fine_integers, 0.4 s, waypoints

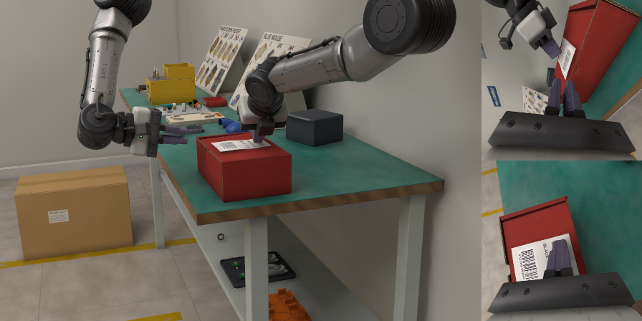R 13 -15 107, 14 66 -74, 98 -21 0, 0. L -152 12 116, 97 -12 -20, -20 -4 -98, 8. Base. Camera -491 -1083 395, 38 88 -28, 91 -40 -3
1253,-1475,10704,-20022,-16115,-7716,0,-15188,1242,11618,-13354,14280,-12321,848,0,0,0

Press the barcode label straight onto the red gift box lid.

441,-1440,12009,-20051,-16128,-7683,68,-17103,7485,13582,-16252,14781,-13340,924,-4,-22,2
